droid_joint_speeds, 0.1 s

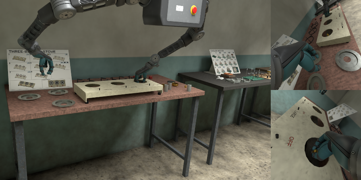R joints 42 47 -93 92 62 -20 -17, 400 -136 54, 1 0 -100, 41 91 0, 7, tips 14 35 124, 24 58 125, 6 57 125, -10 43 55. L joints 46 70 -75 60 135 -59 -100, 464 537 178, -1 0 -100, -42 91 0, 27, tips 15 -26 125, 24 -68 125, 6 -68 125, -10 -40 66. Torso joints 588. Base. Camera -932 943 490, 76 -59 -27, -60 -80 6

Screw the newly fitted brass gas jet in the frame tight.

[-0.96, -0.07, 1.06, 0.24, -1.63, -0.50, 1.65, 1.00, 0.000, 0.000, 0.000, 0.000, 0.000, 0.000, 0.000, 0.000, 0.000, 0.000, 0.000, 0.000, 0.00, 0.00, 0.00, 0.00, 0.00, 0.00, 0.00, 0.72, 0.000, 0.000, 0.000, 0.000, 0.000, 0.000, 0.000, 0.000, 0.000, 0.000, 0.000, 0.000, 0.000, 0.000, 0.000, 0.00]
